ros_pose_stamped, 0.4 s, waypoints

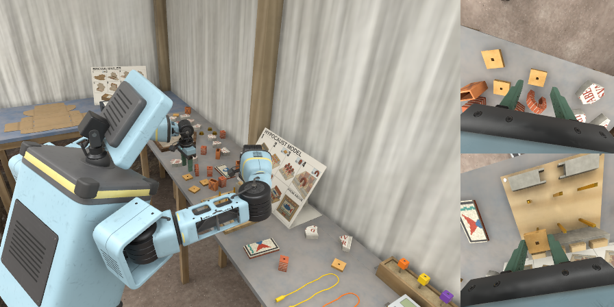R 606 -235 955, 0 0 -100, 39 92 0, 42. L 654 172 921, 0 0 -100, 32 95 0, 56. Base. Camera -292 -786 1738, 71 52 -48, 61 -79 4
right_pose: {position: {x: 0.6062, y: -0.2354, z: 0.9548}, orientation: {x: -0.199, y: -0.980, z: 0.002, w: 0.000}}
right_gripper: {position: 0.0416}
left_pose: {position: {x: 0.6541, y: 0.1721, z: 0.9214}, orientation: {x: 0.160, y: 0.987, z: -0.001, w: 0.002}}
left_gripper: {position: 0.0556}
base: {forward: 0.0000, left: 0.0000, turn_left: 0.000}

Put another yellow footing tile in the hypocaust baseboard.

right_pose: {position: {x: 0.6061, y: -0.2343, z: 0.9302}, orientation: {x: -0.199, y: -0.980, z: 0.003, w: 0.001}}
right_gripper: {position: 0.0342}
left_pose: {position: {x: 0.6555, y: 0.1728, z: 0.8795}, orientation: {x: 0.160, y: 0.987, z: -0.001, w: 0.002}}
